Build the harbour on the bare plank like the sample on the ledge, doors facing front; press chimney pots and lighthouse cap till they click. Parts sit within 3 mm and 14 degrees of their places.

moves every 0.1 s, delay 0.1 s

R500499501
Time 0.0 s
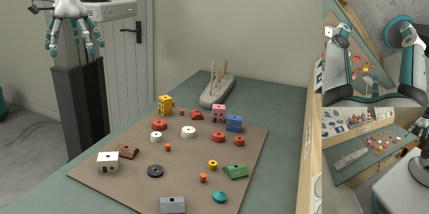C526 R428544451500600500540500592158t500410647i585472647m553573647r447573647l415472647e424411524

R502499499500502499500t500504500i496501500m498497500r502497500l504501500
R506499497500505498500t500507500i493502500m496494500r504494500l507502500
R511500496500509497500t500510500i491503500m494492500r506492500l509503500
R516500494500512496500t500510500i491503500m494492500r506492500l509503500
R520500492500514495500t500508500i491503500m494492500r506492500l509503500
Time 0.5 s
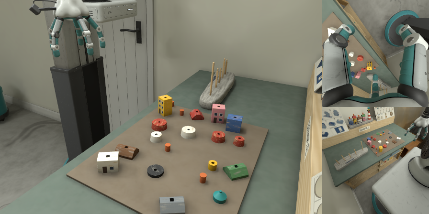C526 R431544449503600500549498587145t500420647i577475647m547565647r453565647l423475647e425411523

R522499490500516494500t500506500i496501500m498497500r502497500l504501500
R522499490500517494500t500505500i496501500m498497500r502497500l504501500
R523499490500518494500t500502500i496501500m498497500r502497500l504501500
R523499490500518493500t500500499
R523499490500518493500t500501500
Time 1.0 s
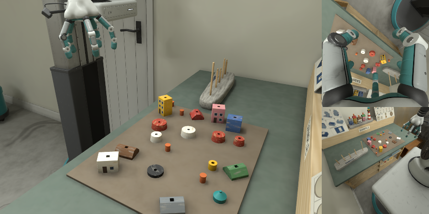C526 R444544444513599498572492568128t500428647i568477647m542558647r458558647l432477647e427413520

R523499490500518493500t500504500i493503500m495494500r505494500l507503500
R523500491501517493500t500516500i476508499m485479499r515479499l524508499
R522500491501517494500t500499500i500501500m500499500r500499500l500501500
R522499490500517494500t500495500i508497500m505507500r495507500l492497500
R520499492499515494500
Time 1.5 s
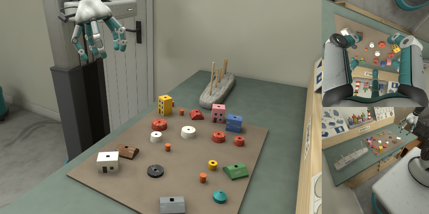C526 R456544438523597493589482542109t500434647i558481647m536549647r464549647l442481647e430415517

R516499494500512495500i506498499l494498499
R511499496500509497500
R507499498500506498500
R504499499500504498500
R502499499
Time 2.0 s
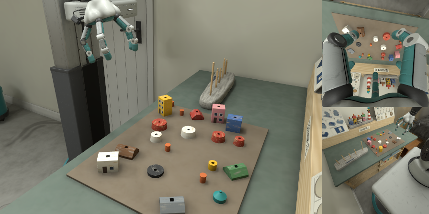C526 R463544435528595489594476525124t500430647i567478647m541557647r459557647l433478647e432416516

R501499500
hold
hold
R499499501
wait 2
R499498502
hold
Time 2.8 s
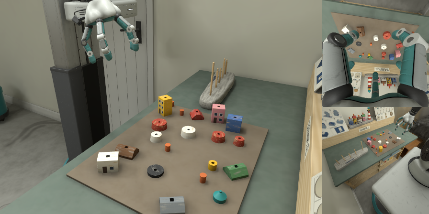C526 R464544434528595488594475524124t500430647i567478647m541557647r459557647l433478647e432416515

hold
hold
B500499500
B503493500
B509482499
B515470499
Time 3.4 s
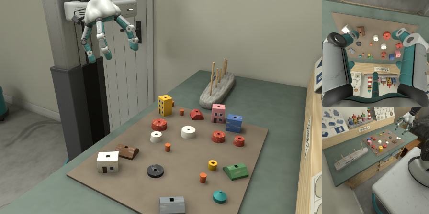C526 R464544434528595488594475524124t500430647i567478647m541557647r459557647l433478647e432416515

B519459499
B523450499
B525444498
B527442498
B527443498
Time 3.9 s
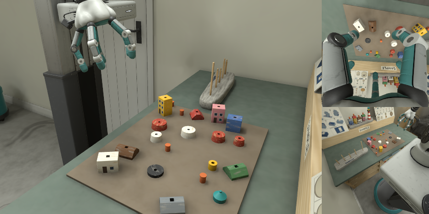C526 R464544409528595488594475524124t500430647i567478646m541557647r459557647l433478647e432416490

B525446498
B522451499
B519459499
B515470499
B509481499
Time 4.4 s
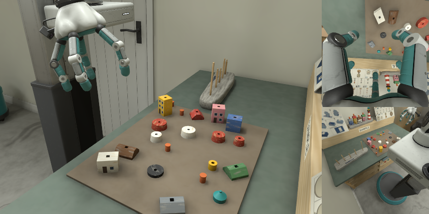C526 R463544378528595488594475523124t500430647i567478646m541557647r459557647l433478647e432415460

hold
hold
R498499502
hold
hold
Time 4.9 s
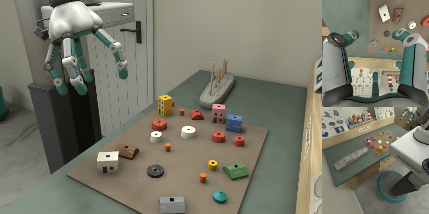C526 R463544374528595488594475523124t500430647i567478646m541557647r459557647l433478647e432415455

hold
hold
hold
hold
R500501501
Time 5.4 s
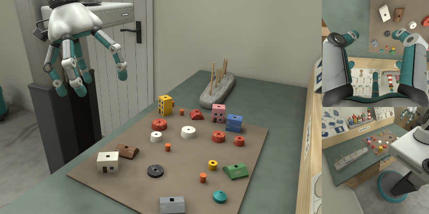C526 R463544373528595488594475523124t500430647i567478646m541557647r459557647l433478647e432416454

R499506501e500507500
R499513501e500515501
R500520501e500521500
R500524501e501523498
R500526501e501523497
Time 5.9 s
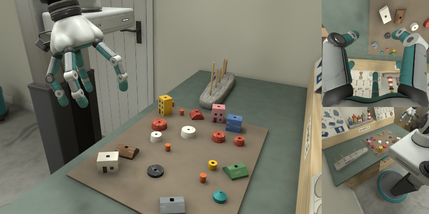C526 R463551373528595488594475523124t500430647i567478646m541557647r459557647l433478647e432421454

R499523501e500522499
R499520501e500521500
R499519501e500520501
R500519501e500520501
R500520501e500521500
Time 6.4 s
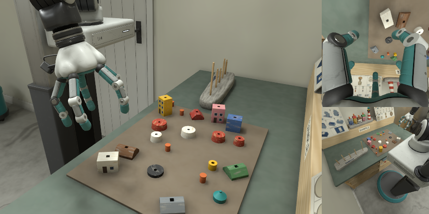C526 R463564373528595488594475523124t500430647i567478646m541557647r459557647l433478647e432433453

R500519501e500521501
R500521501e500522500
R500521501e500522500
R499519501e500521501
R499513501e499519504
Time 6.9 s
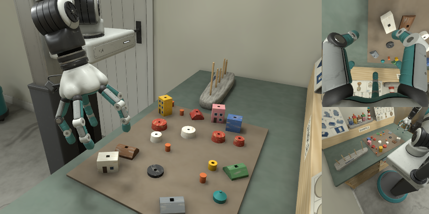C526 R463575373528595488594475523124t500430647i567478646m541557647r459557647l433478647e432444453

R499507501e499511503
R500501501
hold
hold
hold
Rt500502500i499500500l501500500
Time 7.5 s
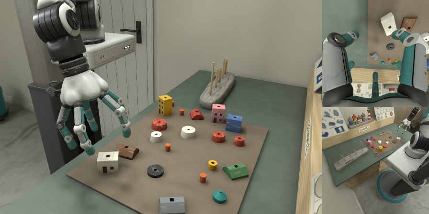C526 R463578373528595488594475523124t500430647i567478646m541557647r459557647l433478647e432449454

R499499503t500505500i496501500m499498500r501498500l504501500
R499500506500499501500t500508499i493502500m497495499r503495499l507502500
R499503508499495502500t500510499i491503500m495493499r505493499l509503500
R500507508499491504500t500508500i490504500m494491500r506491500l510504500
R500509508499487507500t500505500i489504500m493491500r507491500l511504500
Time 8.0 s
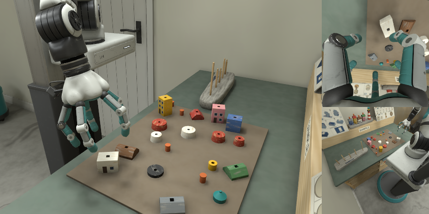C526 R463579375527596488593477528109t500440646i559481646m537551646r463551646l441481646e432449455

R500511509499483508500t500504500i489504500m493491500r507491500l511504500
R500512510499479509500t500504500i489503500m493491500r507491500l511503500
R499513511499478510500t500507500i489503500m493491500r507491500l511503500
R499514511500478510500t500509500i495501500m497496500r503496500l505501500
R500513512501478509500t500510500i495502500m497496500r503496500l505502500
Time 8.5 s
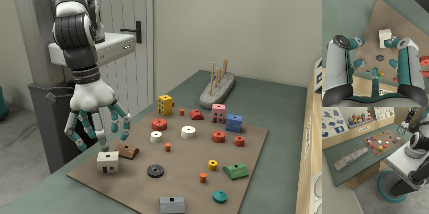C526 R463585380514599494581492559081t500448646i543486647m527538647r473538647l457486647e436451453

R500511511501479508500t500501500m498497500
R499509510501481507500t500503499i491503498m494492498r506492498l509503498
R499507509502485506500t500502500i499500500m499499500r501498500l501500500
R499504508502489504500t500504500
R499501506501493502500t500500501i501500501m500500501r500500501l499500501
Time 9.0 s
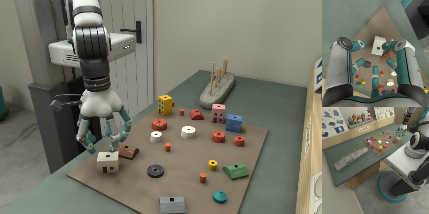C526 R462591385502600500557499582068t500455646i537488646m524533646r476532646l463488646e440453451

R499500504500496501500t500503500i495502499m497495499r503495499l505502499
R499499502500498501500t500502500i501500500m501500500r499501500l499500500
hold
R500499501m502503501
hold
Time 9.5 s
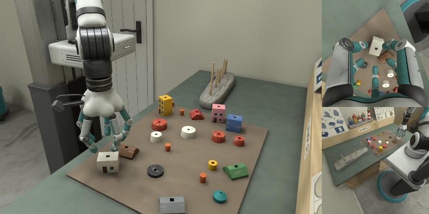C526 R462591386500600500552500585067t500458646i538488646m524533646r476533646l462488646e440453451

Rm500501500
hold
R499502501
R499508501
R499514501
R500520501500501500500
R500522501
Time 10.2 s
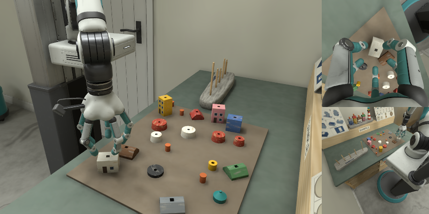C526 R462595386500600500552500585068t500458646i539487646m525534647r475534646l461487646e441455449

R500522501
R499518501t500503500i497501500m498497500r502498500l503501500
R499513501t500504500i496501500m497496500r503497500l504501500
R499508501t500504500i496501500r503497500l504501500
Rt500504500i496501500m497496500r503496500l504501500
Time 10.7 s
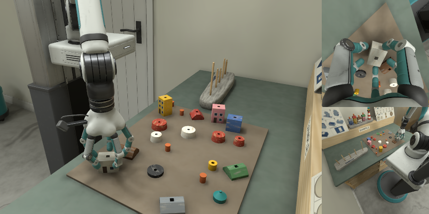C526 R462605386500600501553500585063t500461646i537488646m523532647r476532646l463488646e443460443

Rt500504500i496501500m497496500r502496500l504501500
Rt500504500i496502500m497496500r502496500l504501500
Rt500504500i501500500m497496500r500501500l504502500
Rt500504500i501500500m497496500r500501500l504502500
Rt500504500m497496500l504501500
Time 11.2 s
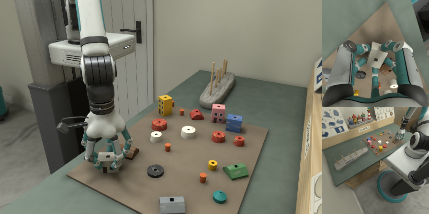C526 R462606386500600500553500585052t500467646i534488647m519526647r478529647l468490646e443461442

R500494501t500504500m497496500l504501500
R500483502t500504500m500499500l505501500
R502472505t500501499i497501499m498497498r502497499l502501499
R507462511t500504498i492503497m495493496r505493497l506502497
R513458520500501500500t500504498i491503497m493491496r505493497l506503497
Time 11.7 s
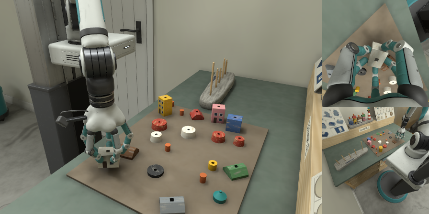C526 R462600387500600500553500585048t500471647i535488647m518524647r478530647l473491647e442457446

R519458528500503500500i493503498m494492496
R524462534500505500500m495493497r505495498
R527467538500509500500
R528471541501512500500
R529474542501515500500
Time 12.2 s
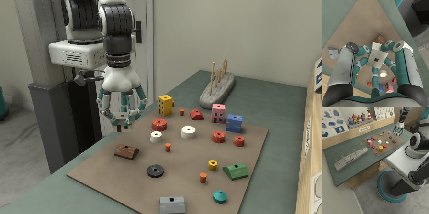C526 R473580402500600499560501580046t500471646i534488646m517523646r479528646l473491646e441445466

R530476542501517500500
R530478543501518499500
R531480543500519499500
R531482544500519500500
R531484545501519500500
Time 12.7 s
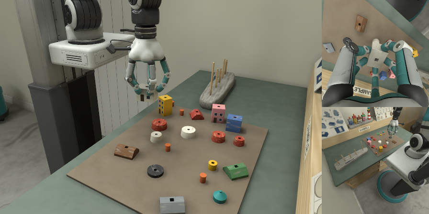C526 R489568424500600499581501558046t500471646i534488646m517523646r479528646l473491646e439438483

R532485544501518500500
R532486544501518499500
R532488545501518499500r505496499l504504498
R532489545501519500500
R533490545501519500500
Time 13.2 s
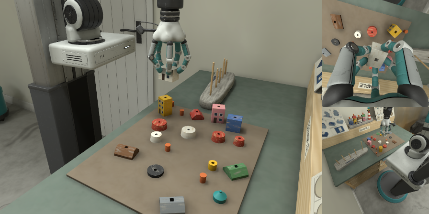C526 R506560448500600499596501528046t500471646i534489646m517523647r479529646l473491646e438437492

R533491545501518500500
R533492546501518499500
R533493546501519499500
R533494545501519500500
R533496545501518500500
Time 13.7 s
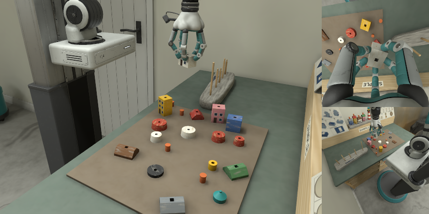C526 R524556473499600500600501494046t500471646i534489646m517523647r479529647l473491646e442437496

R534497545500518499500
R533499546500518499500
R533500546501519500500
R532502545501519500500
R532503545501518500500
